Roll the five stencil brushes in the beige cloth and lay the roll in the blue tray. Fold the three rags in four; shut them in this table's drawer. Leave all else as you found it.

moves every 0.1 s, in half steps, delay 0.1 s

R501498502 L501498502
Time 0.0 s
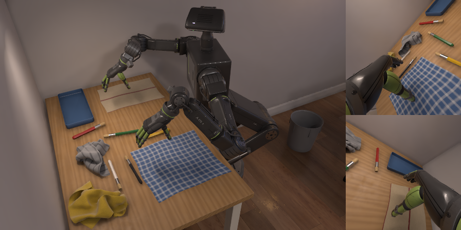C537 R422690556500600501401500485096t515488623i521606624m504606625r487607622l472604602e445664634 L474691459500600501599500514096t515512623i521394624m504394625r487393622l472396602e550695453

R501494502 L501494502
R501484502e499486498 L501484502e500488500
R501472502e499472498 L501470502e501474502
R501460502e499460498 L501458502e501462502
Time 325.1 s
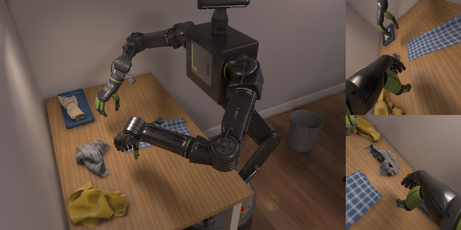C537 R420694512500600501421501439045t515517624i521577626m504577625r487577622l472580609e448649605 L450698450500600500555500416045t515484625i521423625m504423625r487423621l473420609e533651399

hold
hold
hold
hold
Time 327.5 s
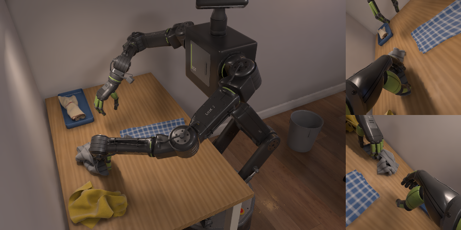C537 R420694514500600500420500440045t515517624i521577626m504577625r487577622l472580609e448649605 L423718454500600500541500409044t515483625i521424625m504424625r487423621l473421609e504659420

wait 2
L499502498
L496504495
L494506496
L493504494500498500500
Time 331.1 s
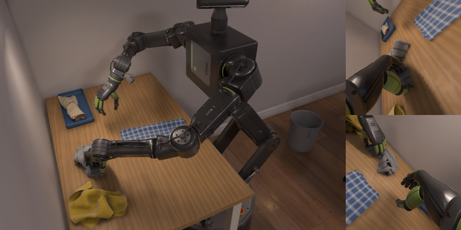C537 R420694514500600500420500440045t515517624i521577626m504577625r487577622l472580609e448649605 L416721449484598493542501409044t515484625i521425626m504424625r487423621l473421609e504660420

Li499498500
Lt500498499
hold
Lt501501500i500497500
Lt501496501i501504500m500505500r500505500l500504500
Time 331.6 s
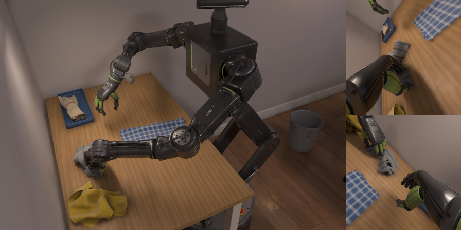C537 R420694514500600500420500440045t515517624i521577626m504577625r487577622l472580609e448649605 L416721449483598494542502409042t514481624i520425625m504424625r487423621l473421609e504660420

hold
L504508499500500500500m500505500l500504500
Lt500495500i500505500m500505500r500505500l500504500
L503508501t500495500i500505500m500505500r500505500l500504500
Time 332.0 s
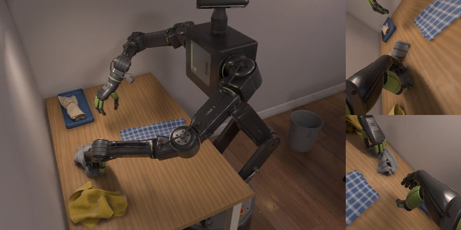C537 R420693514500600500420500440045t515517624i521577626m504577625r487577622l472580609e448649605 L416721449483598494542502409036t515480625i521428625m504430625r487429621l473426609e504660420

L501508504t500494500i500505500m500505500l500504500
Li500505500m500505500r500505500l500505500
L501508504t501493500i500505500m500505500r500505500l500505500
Lt501492499i500505500m500505500l500505500
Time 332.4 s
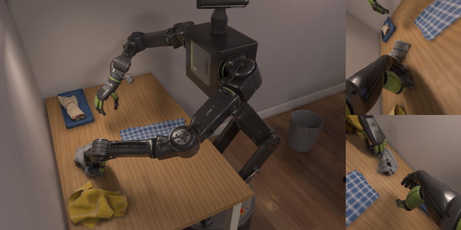C537 R420694514500600500420500440045t515517624i521577626m504577625r487577622l472580609e448649605 L415721449483598494542501409030t514479625i521433625m504435625r487434621l472431609e504660421

L504508505t501492499i500505500m500505500r500505500l500505500
L504508505t501491499i500505500m500505500r500505500l500506500
L503508503i500505500m500505500r500505500l500506500
L503508503500500500500t500495500i500505500m500505500r500505500l500506500
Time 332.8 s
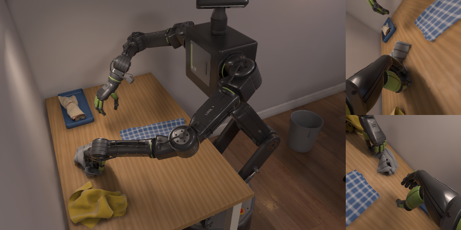C537 R420694514500600500420500440045t515517624i521577626m504577625r487577622l472580609e448649605 L415721451483598494542502409015t515471624i521439625m504442625r487440621l472438609e504660421

Lt500496500i500505500m500505500r500505500l500506500
L504508500t500496500i500505500m500506500r500505500l500506500
L504508500t500495500i500505500m500506500r500505500l500506500
L504510500t500495500i500506500m500506500r500505500l500506500
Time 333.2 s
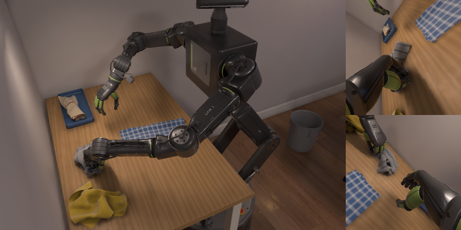C537 R420694514500600500420500440045t515517624i521577626m504577625r487577622l472580609e448649605 L415721452483598495542503409005t515466624i521444626m504448626r487446622l472445610e503660421

L504510500t500494500i500506500r500505500l501505500
L504510500t501493499i500501499m500503499r500505500
L504510500t501492499i500499499
L503508501t502494499i500505499m500503499
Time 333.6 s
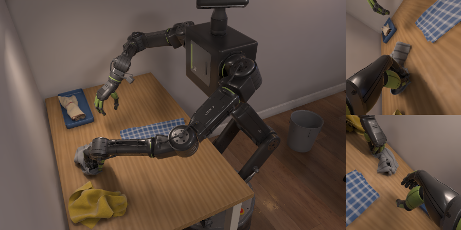C537 R420694514500600500420500440045t515517624i521577626m504577625r487577622l472580609e448649605 L414721452483598495542502409000t513464625i521449626m504452626r487453622l473451610e503660422

L501508504t502490497i500506498m501504498
Lt502486496i500508497m501505498
hold
hold
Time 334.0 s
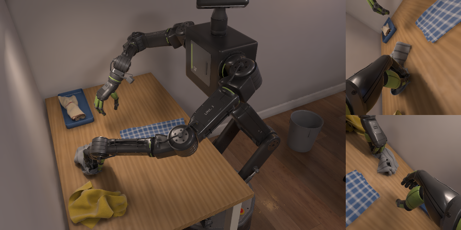C537 R420694514500600500420500440045t515517624i521577626m504577625r487577622l472580609e448649605 L414721452483598494542502409000t514464625i521450625m504452626r487453622l473451610e503660422

hold
L504508500
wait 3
Rt500502500i500499500r500499500l500499500 Lt503483494i499508497m500505497
Rt500501500 Lt503480493i498510496m500506497
R501498497 Lt503479492m501507496
R501502491500504500500 L504502500i498511495
R500506485500510500500 L504498500i499511496
R501508480500514500500 L506490500
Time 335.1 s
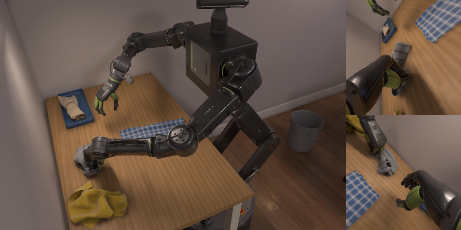C537 R420694512500600500419500442044t515518624i521576626m504577625r487577622l472579609e447650604 L414721453483598494542502409000t513463625i520451625m504451626r487453622l473451610e503660422

R501510476500516500500 L508484499
R501512474500520500500 L511480496t503485495i500508497m500506497
R500514472500522500500 L514480492501498497500t502489497i501506498m500505498
R501514470501522502500 L520480486502498493500
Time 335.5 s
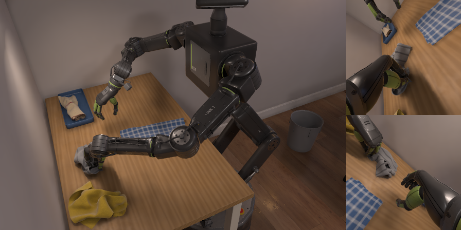C537 R419697507500600500412500453044t515518624i521576626m504577625r487577622l472579609e445653598 L416718452483598494542502409000t514463625i520451625m504451626r487453622l473451610e504660420

R498516468501522502500 L527480481501498491500
R498516468500522500500 L532482477503496490500
R497516471500522500500 L535484475503496490500
R498516473500522500500 L535486475503496492500
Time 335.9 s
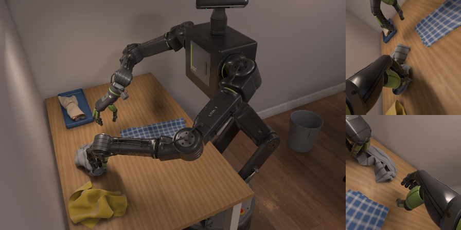C537 R418701500501600500405501470044t515518624i521576626m504577625r487577622l472579609e443659585 L422715447491599496545500411000t514464625i522451625m504451627r487453622l473451610e508658414

R499518475501522502500 L535490475503496492500
R497520475501522502500 L540492476503496492500
R496520474498524501500 L544492474503496492500
R496520474498524501500 L541494473503496492500
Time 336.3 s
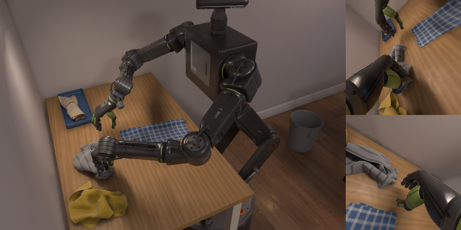C537 R417705495500600500401500485044t515518624i521576626m504577625r487577622l472579609e443662578 L429713442496600498547500412000t514464625i522451625m504451627r487453622l473451610e513657410

R497518475500522500500 L538496477504496494500
R497516482500518500500 L531496481e522494480
R497510488501514502500e501502474 L523496487501498497500
L513496495
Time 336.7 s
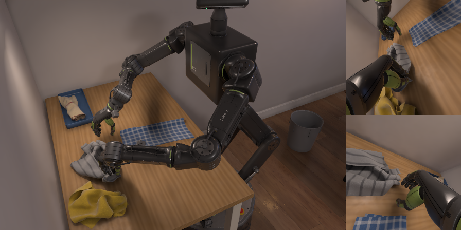C537 R417709490500600500400500500044t515518624i521576626m504577625r487577622l472579609e444666568 L437713438499600500550500413000t514464625i522451625m504451627r487453622l473451610e520657405

hold
R501500502
hold
hold
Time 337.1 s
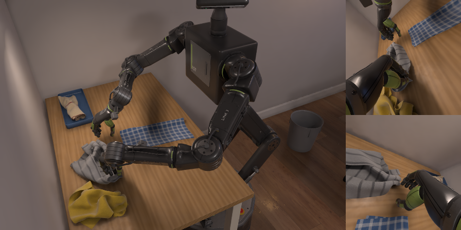C537 R416710490500600501400500502044t515518624i521576626m504577625r487577622l472579609e444665567 L438713437500600500550500413000t514464625i522451625m504451627r487453622l473451610e521656404

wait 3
R501498504 L499496503
R500498504
hold
hold
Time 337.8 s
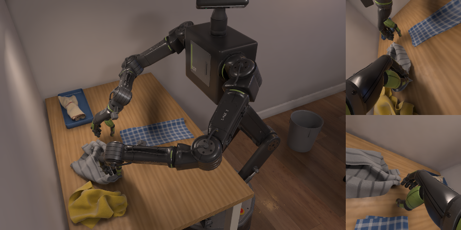C537 R416710490500600501400500501044t515518624i521576626m504577625r487577622l472579609e444666567 L437713437500600500550500413000t514464625i522451625m504451627r487453622l473451610e521656404

R503496501 L503496503
R507492502500496500500 L510484503500496500500
R511486500498492501500 L518468502500492500500
R515480500498488501500 L526454501498488501500
R518476502500484500500 L530446501499486498500
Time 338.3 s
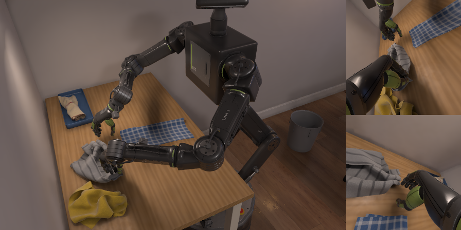C537 R417709490500600500400500499044t515518624i521576626m504577625r487577622l472579609e444665568 L439710437500600500552500415000t514464625i522451625m504451627r487453622l473451610e523655402

R520476503500482500500 L534444500499486498500
R522476500499480498500 L534444500500486500500t502486496i498506498
R523476499499480498500 L534446500500486500500t502488496
R526476501500480500500 L534450500500486500500
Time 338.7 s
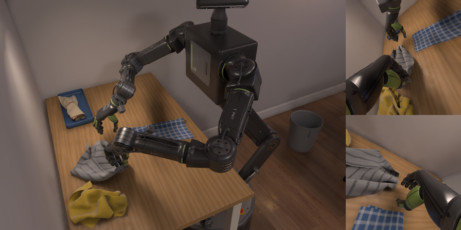C537 R421704490500600500401500486044t515518624i521576626m504577625r487577622l472579609e443663571 L446698437500600500561500421000t514464625i522451625m504451627r487453622l473451610e531650397

R528476500500478500500 L534454500501486502500
R526478501500478500500 L535452497503486503500
R525480499500480500500 L537452496503488503500
R526484496500482500500 L537454496503488503500
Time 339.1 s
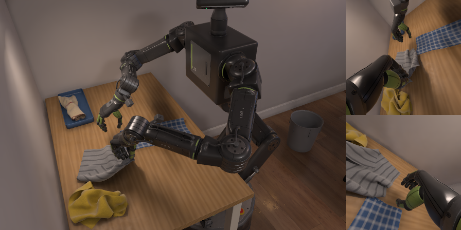C537 R427699490500600500405500469044t515518624i521576626m504577625r487577622l472579609e442661574 L454687436498600501570502428000t514464625i521451625m504451627r487453622l473451610e541645392

R528486495500482500500 L536456494503488503500e544474485
R529488497500480500500e495490508 L538458494503488503500
R531488497499480498500 L540462493503488503500
R532488494499480498500 L543462490503486503500
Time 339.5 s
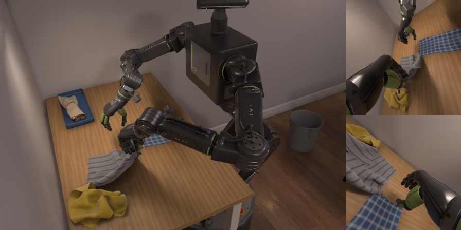C537 R432697488500600500410500457044t515518624i521576626m504577625r487577622l472579609e442660575 L460679435496600503575505434000t514464625i521451625m504451627r487453622l473451610e549641389

R533486491500480500500 L547464484503486503500
R534488493500480500500 L552464480504488505500
R530490495500482500500 L554466479504488505500
R526492496500484500500 L551468478504488505500
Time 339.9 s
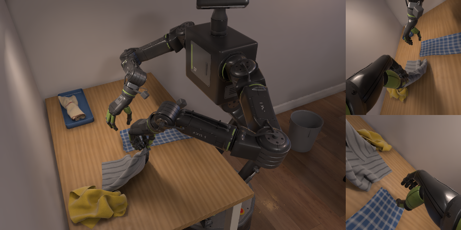C537 R439694487500600500417500444044t515518624i521576626m504577625r487577622l472579609e441659575 L470671431492600506581510442000t514464625i521451625m504451627r487453622l473451610e562636388

R520494496498488501500 L542476481501490504500
R514496497500492500500 L531484486501494502500
R506498500500496500500 L517490495
R503498501
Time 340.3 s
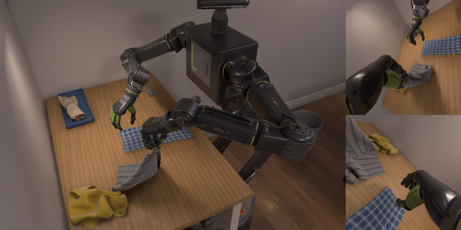C537 R444693485500600500423500436044t515518624i521576626m504577625r487577622l472579609e441659575 L480666427489599507585513449000t514464625i521451625m504451627r487453622l473451610e576631389

L501498502500500500500
L499498503
hold
hold
